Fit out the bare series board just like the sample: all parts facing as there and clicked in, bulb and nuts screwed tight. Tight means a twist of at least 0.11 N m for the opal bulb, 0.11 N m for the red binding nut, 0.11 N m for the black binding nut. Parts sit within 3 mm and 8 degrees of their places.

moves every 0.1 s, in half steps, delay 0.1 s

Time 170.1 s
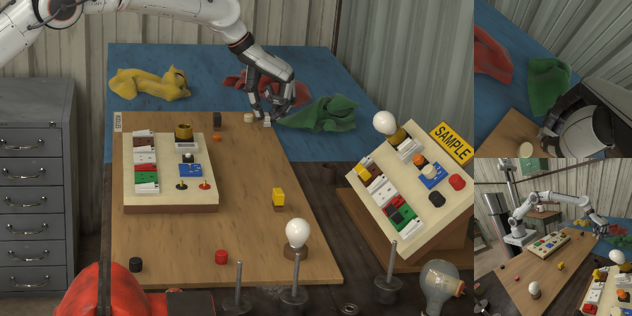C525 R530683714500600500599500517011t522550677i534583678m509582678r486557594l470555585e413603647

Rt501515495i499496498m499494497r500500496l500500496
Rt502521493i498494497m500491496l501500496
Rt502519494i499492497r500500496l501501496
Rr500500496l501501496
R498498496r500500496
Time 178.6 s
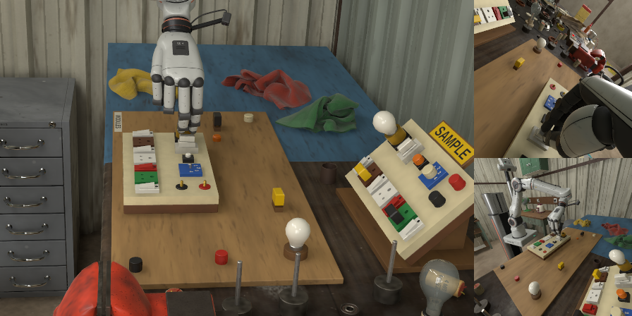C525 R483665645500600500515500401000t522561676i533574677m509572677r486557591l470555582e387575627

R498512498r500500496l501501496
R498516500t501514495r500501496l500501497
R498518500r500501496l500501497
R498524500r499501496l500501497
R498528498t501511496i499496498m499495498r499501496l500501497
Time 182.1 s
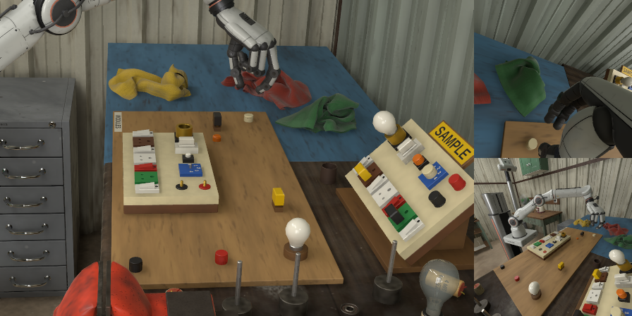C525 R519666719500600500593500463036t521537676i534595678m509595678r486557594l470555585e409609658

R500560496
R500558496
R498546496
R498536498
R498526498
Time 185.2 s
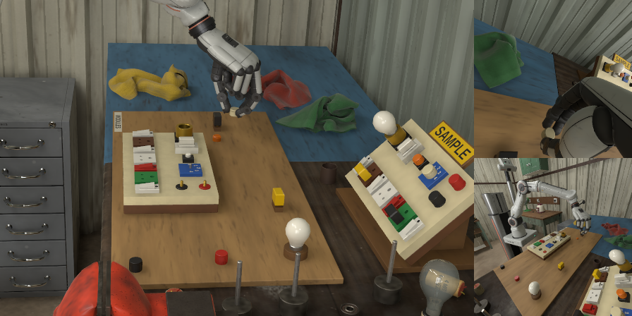C525 R508670685500600501596500472014t521548676i534583678m509583678r486558581l469558573e391579633

R466482392498494500500
R464484392500494500500r499502499l500501500
R464488394500494502500
R464490392498494502500
R464492396498494502500
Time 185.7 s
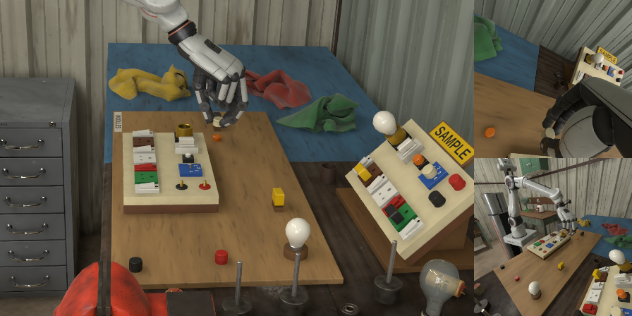C525 R499665656500600501598500479014t521548676i534583678m509583678r485561579l469560572e375569617

R466496396498494502500
R466500396498494500500
R470506404500494500500
R474510414500494502500
R482514436498496502500
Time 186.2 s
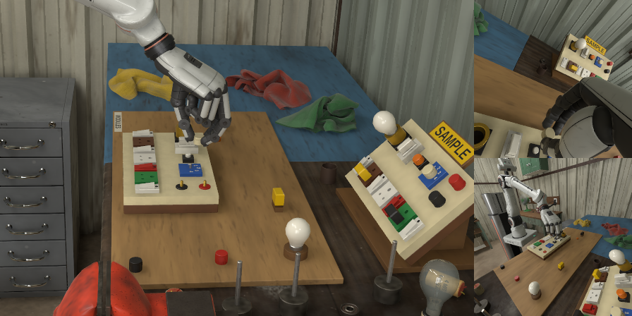C525 R490665628500600501599500486014t521548676i534583678m509583678r485561579l468560572e360566608

R488514456498498500500
R494510476
hold
hold
R500498502498500500500
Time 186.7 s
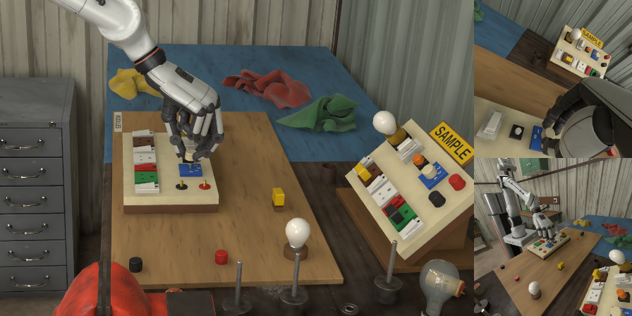C525 R487668617500600501599500488014t521548676i534583678m509583678r485561579l468560572e358566607

hold
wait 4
R498500500
hold
hold
hold
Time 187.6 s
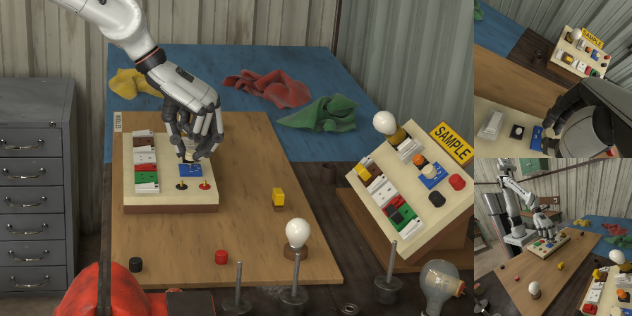C525 R487668618500600500599500488014t521548676i534583678m509583678r485561579l468560572e358566607

R498504498500500498500
R498508498
R498510498500500498500
R498508496500500498500
R498508498
R500506500
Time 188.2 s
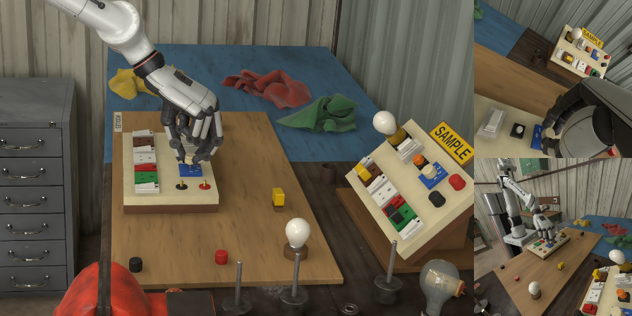C525 R487670617501600500599499488014t521548676i534583678m509583678r485561579l468560572e358566607

R500508500
R500508498
hold
hold
hold
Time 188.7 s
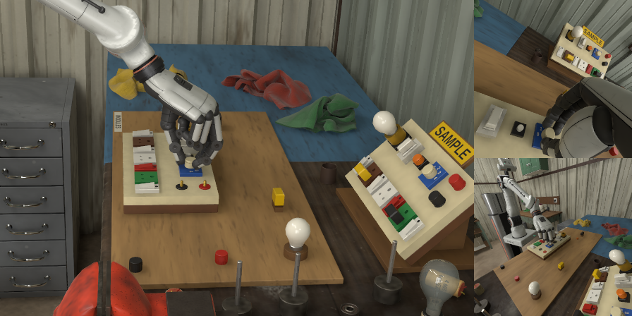C525 R487672617501600500599499488014t521548676i534583678m509582678r485561579l468560572e359566607

R500502500
R500508500
R500510498
R498508498
R498508500
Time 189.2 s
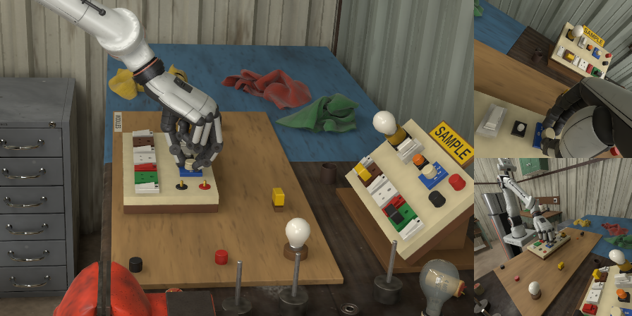C525 R487673617502600500599498488014t521547676i534582678m509582678r485561579l468560572e359566608

R500508500
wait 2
R498506500t500508498i499496499m500496498
R498502500t500499500i500499500m500499500
Ri500501500m500501500
R500496500t500499500i500502500m500502500
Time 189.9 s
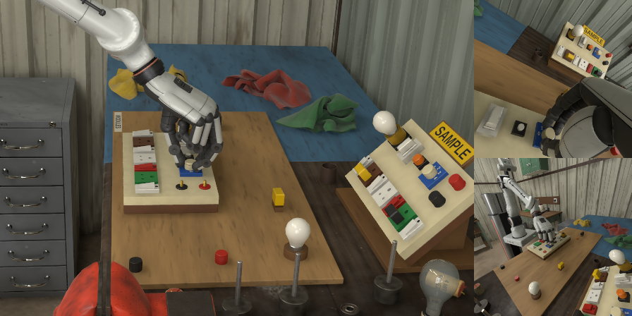C525 R487674617501600500599499488016t521546676i534583678m509582678r485561579l468560572e359566608

R500476500t500499500i500503500m500503500
R504456498500498500500t500498500i500503500m500503500
R526454488500494500500t500492500i500509500m500511500r500498505l501497503
R552468478500490500500i500509500l500498504
R576480470500486502500t500496500r501496506l501497508
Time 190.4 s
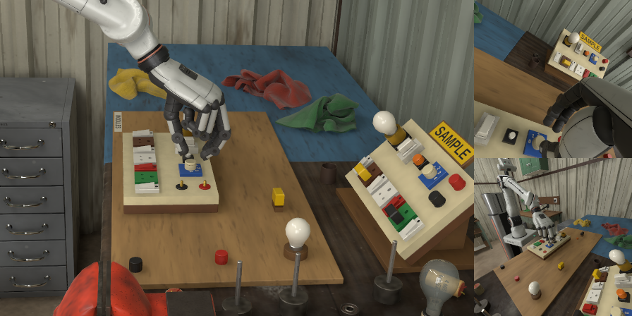C525 R491666615502600500600498491030t521540676i534591678m509591678r485559582l469558574e358566607

R588484466500484502500r500499507l501499505
R598490462500484500500r500499506
R602494462500484498500r500501505l501500502
R600498466502484498500r500500503l501500502
R596502470502484498500r500500503l500500502
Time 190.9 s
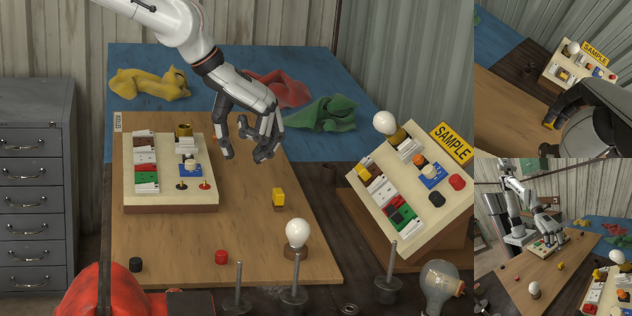C525 R516663606499600500600501507036t521538676i534595678m509595678r486557591l469556581e382571606

R580508472500486498500l500500502
R560512478500490496500l500500502
R532506488
Rl501499501
hold
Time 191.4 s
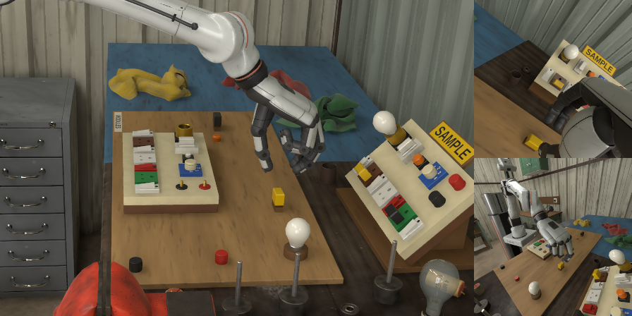C525 R533665601499600500599501516036t521538676i534595678m509596678r486557594l469556584e401580602

R498498500500500498500
hold
hold
R496526502500502500500t500502500i500498500m500498500
R494554504500504500500t501504499m500497499r500500499
